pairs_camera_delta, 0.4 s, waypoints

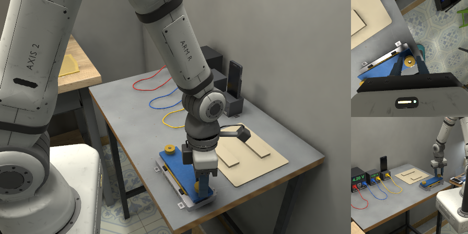R 62 162 699, 2 86 50, 8 50 -86, 38. Camera 598, -2 -81 -58

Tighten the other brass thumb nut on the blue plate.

position x=-3 y=+1 z=+0 rotation rx=+5.0 ry=-0.4 rz=+0.5
